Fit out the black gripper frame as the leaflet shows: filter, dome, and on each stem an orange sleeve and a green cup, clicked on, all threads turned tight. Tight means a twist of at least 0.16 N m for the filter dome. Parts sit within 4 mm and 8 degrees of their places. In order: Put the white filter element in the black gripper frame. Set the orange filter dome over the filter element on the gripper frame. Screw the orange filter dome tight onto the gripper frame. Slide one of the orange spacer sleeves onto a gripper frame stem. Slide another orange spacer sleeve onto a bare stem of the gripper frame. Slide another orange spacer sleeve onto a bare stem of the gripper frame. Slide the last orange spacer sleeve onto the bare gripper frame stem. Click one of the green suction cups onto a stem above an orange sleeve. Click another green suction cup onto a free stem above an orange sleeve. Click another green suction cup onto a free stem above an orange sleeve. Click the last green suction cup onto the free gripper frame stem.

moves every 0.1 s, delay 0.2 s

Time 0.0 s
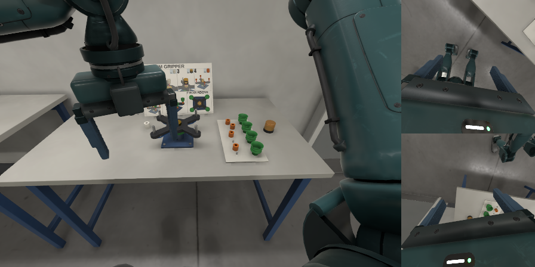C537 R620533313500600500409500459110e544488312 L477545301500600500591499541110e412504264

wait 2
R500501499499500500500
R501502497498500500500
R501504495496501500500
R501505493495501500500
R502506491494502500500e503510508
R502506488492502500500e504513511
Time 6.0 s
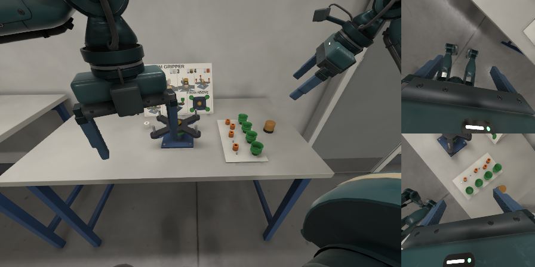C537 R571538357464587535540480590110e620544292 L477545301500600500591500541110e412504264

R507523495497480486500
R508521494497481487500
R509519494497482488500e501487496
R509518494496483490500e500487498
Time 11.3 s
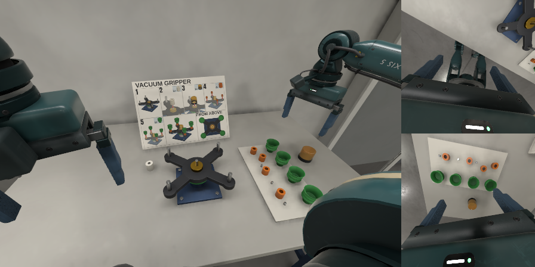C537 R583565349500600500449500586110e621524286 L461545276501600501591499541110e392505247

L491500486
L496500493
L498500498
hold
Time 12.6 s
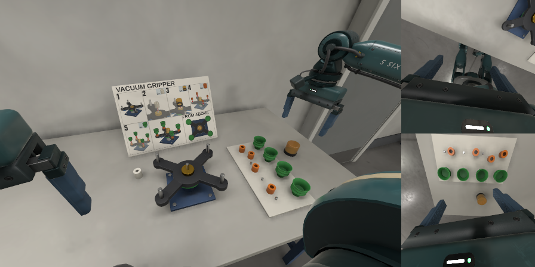C537 R583565349500600500449500586110e621524286 L454545266500600500591500541110e386507238

B510508466
B504504485
hold
hold
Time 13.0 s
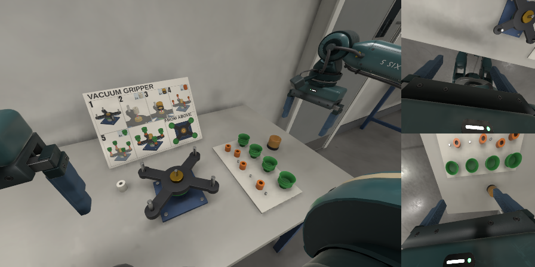C537 R583565349500600500449500586110e621524287 L454545265500600500591500541110e386507237

hold
hold
hold
L498504507500499500460
L495509516500499500460
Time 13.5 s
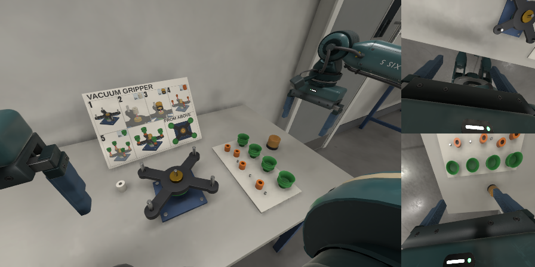C537 R583565349500600500449500586110e621524286 L454545266500600500591500541110e386507238

L492514526500498500460
L490518533500497500460
L489523538500497500460
L488526542500498500464e502514513
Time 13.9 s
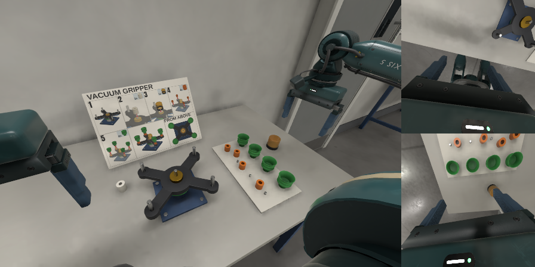C537 R583565349500600500449500586110e621524286 L452549272500600500591500543089e385510240

L487527543500498500500
L487527543501497500500
L487529543501497500500
L487530543501497500500
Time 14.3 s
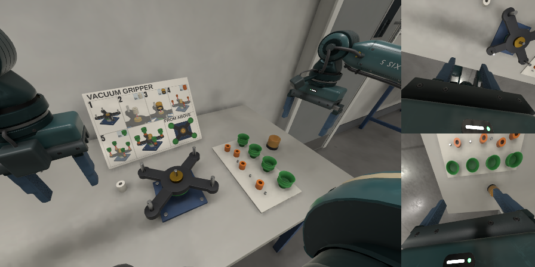C537 R583565349500600500449500586110e621524286 L447559289500600499589500546053e386516246

L488531542
L488531540501498500500
L489533539501497500500
L489535538501497500500
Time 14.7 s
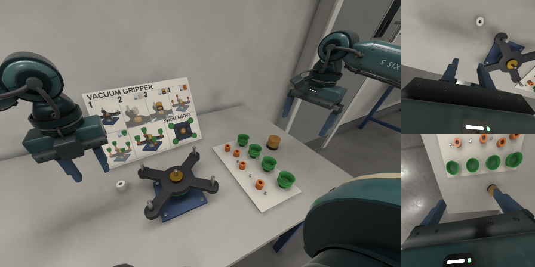C537 R583565349500600500449500586110e621524286 L442570305500600499587500549044e389524253

L490539535501497500500
L491540531e513517515
L494538523501498500500
L496533515501497500500
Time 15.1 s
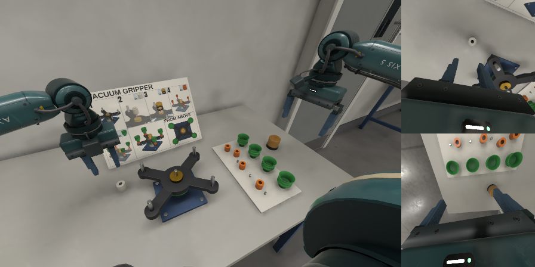C537 R583565349500600500449500586110e621524286 L437586323500600499585500553044e394532261

L498525507
L499517503
L501508501
L501503500500499500500
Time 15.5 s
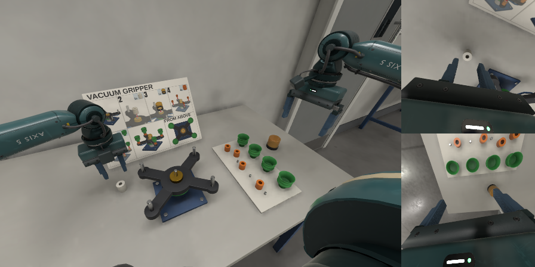C537 R583565349500600500449500586110e621524286 L435601329500600500583500556044e398538264

hold
hold
hold
L500512498
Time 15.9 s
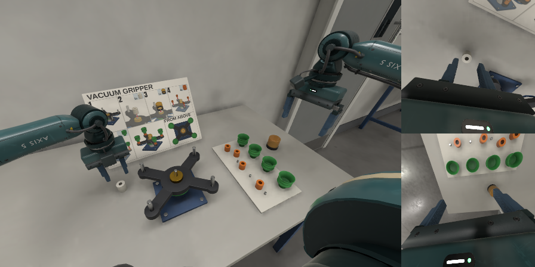C537 R583565349500600500449500586110e621524286 L435603330500600500583500556044e398539264

L501524496
L501530496
L500527498
L500521500
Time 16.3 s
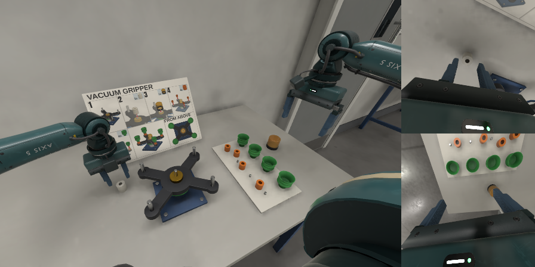C537 R583565349500600500449500586110e622524286 L436609329501600500583500556044e398542264

L500514500500500500475
L500508500
L500504500
hold
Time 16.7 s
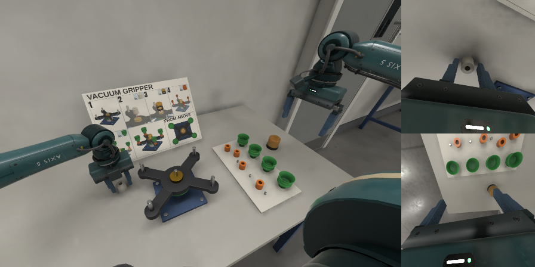C537 R583565349500600500449500586110e621524286 L436617328501600500583500556038e399546264

hold
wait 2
L500491500500500500490
L501480500
L503467500501497500500
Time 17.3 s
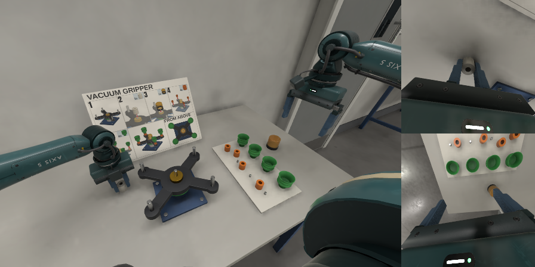C537 R583565349500600500449500586110e621524286 L436618328500600500583500556026e399547265

L507460500500495500500
L515454500500494500500
L524453499500494500500
L533456499500493500500
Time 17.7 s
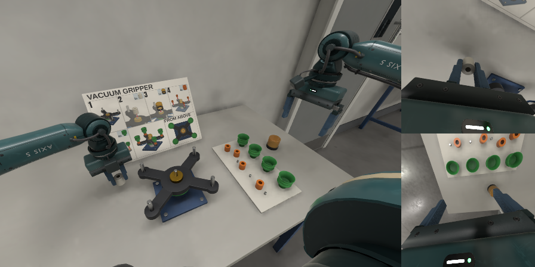C537 R583565349500600500449500586110e622524286 L437606328500600500580499559026e398541264

L539461499499492500500
L545467499499493500500
L549473499500493500500
L552480499500493500500e532484516
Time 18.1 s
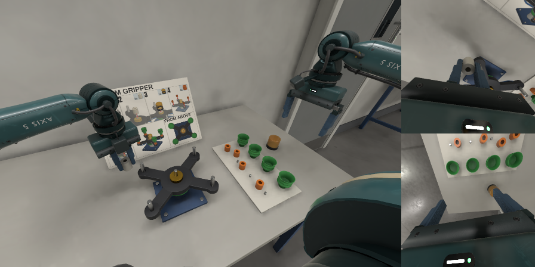C537 R583565349500600500449500586110e622524286 L450587328500600500574500567026e403532268

L552485499500493500500
L548492499500493500500
L540498499501493500500
L527505499501494500500
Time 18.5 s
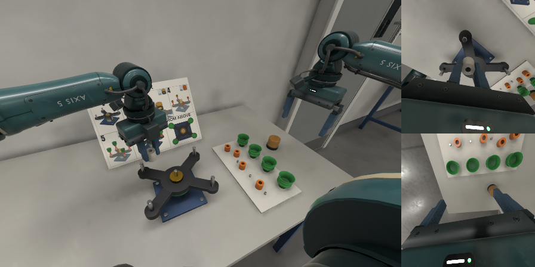C537 R583565349500600500449500586110e621524286 L471578327500600500566500575026e417526275

L514510500500495500500
L505509500500497499500
L502506500
hold
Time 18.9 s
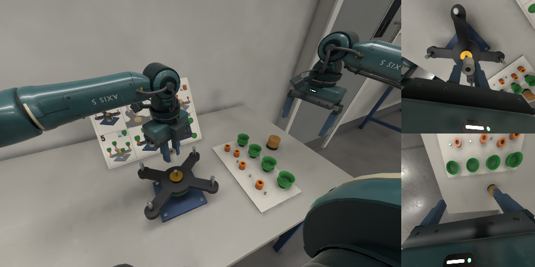C537 R583565349500600500449500586110e621524286 L484579327499600500559500580026e426526279

hold
hold
L501502496
L503505493
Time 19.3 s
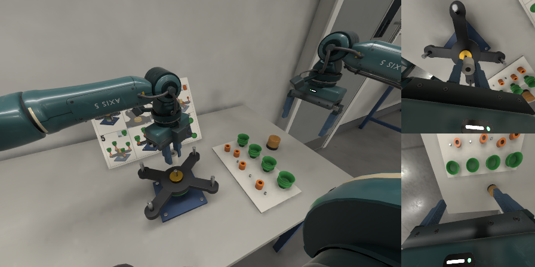C537 R583565349500600500449500586110e621524286 L484581327500600500559500581026e426527279

L503512493
L502517495
L501518498
L500515499
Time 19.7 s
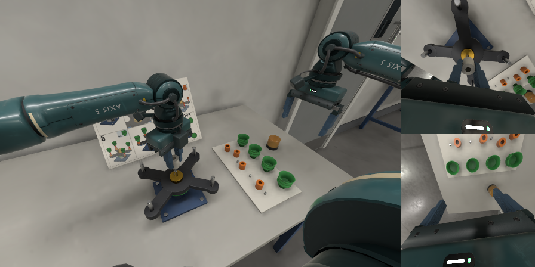C537 R583565349500600500449500586110e621524286 L485584324500600500559500581026e425528279

L500513500
L500513500
L500512500
L500510500
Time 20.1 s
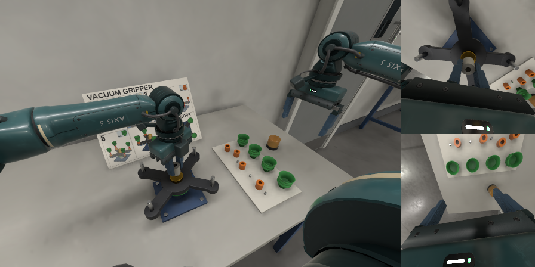C537 R583565349500600500449500586110e621524286 L485591324500600500559500581026e425531279

L500507500
L500505500
hold
hold
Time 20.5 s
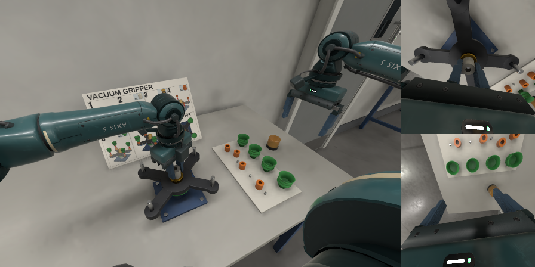C537 R583565349500600500449500586110e621524286 L485594324501600500559500581026e425533279

L500503500500500500518
L500502500
hold
L500496500
L500491500
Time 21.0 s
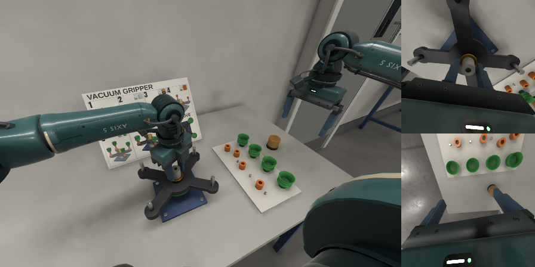C537 R583565349500600500449500586110e622524286 L486594324501600500559500581041e425533279

L500485500
L498474500
L495463498
L489456495
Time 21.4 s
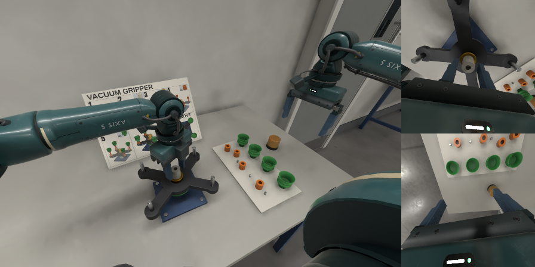C537 R583565349500600500449500586110e621524286 L486591324501600500559499581044e424532279

L481455492
L472459489
L466465487
L461471485
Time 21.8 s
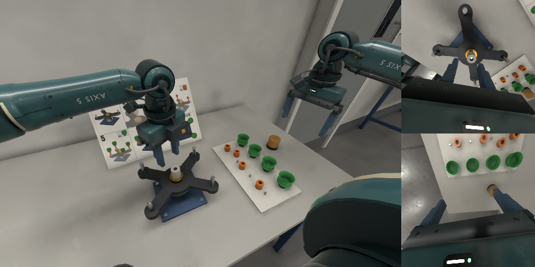C537 R583565349500600500449500586110e621524286 L481574322500600501559499581044e420523276

L458476483
L455481482
L454485482
L452490482
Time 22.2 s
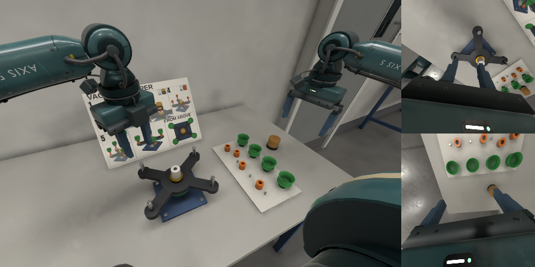C537 R583565349500600500449500586110e621524286 L465561316501600501559499581044e407518268

L452494481
L452498481e471502467
L452501481
L452505481
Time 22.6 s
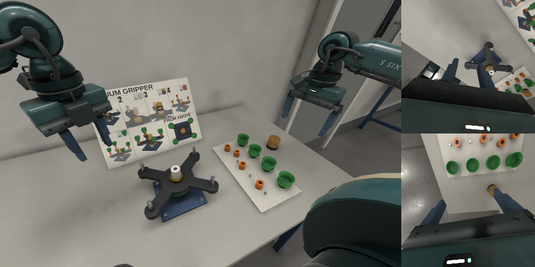C537 R583565349500600500449500586110e621524286 L445556308501600501559499581044e393518255

L452510481
L454516482
L458521483
L467526487
